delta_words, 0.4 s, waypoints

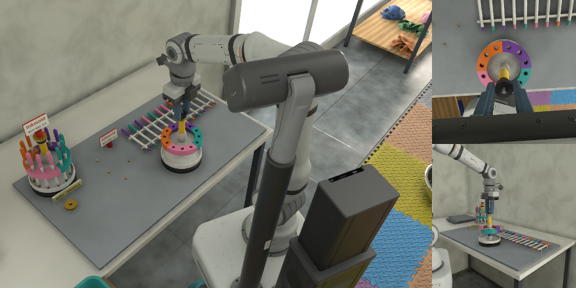R -50 822 951, 0 100 0, 64 0 77, 27. Base. Camera 1033, 4 70 71, 100 -6 0

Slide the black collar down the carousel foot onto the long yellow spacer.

R down 14 close 4 B500500500
